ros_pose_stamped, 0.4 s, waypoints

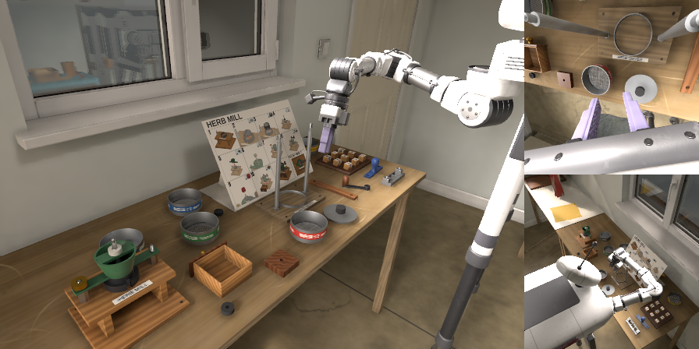R 550 313 222, -4 31 -95, 28 -91 -31, 35. Base. Camera 66 1116 590, 60 -66 -45, -73 -68 2
pose: {position: {x: 0.5498, y: 0.3131, z: 0.2217}, orientation: {x: -0.977, y: -0.143, z: -0.002, w: 0.160}}
gripper: {position: 0.0349}
base: {forward: 0.0000, left: 0.0000, turn_left: 0.000}

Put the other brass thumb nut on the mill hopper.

pose: {position: {x: 0.5863, y: 0.1538, z: 0.2003}, orientation: {x: -0.938, y: -0.227, z: -0.080, w: 0.251}}
base: {forward: 0.0000, left: -0.0001, turn_left: 0.000}
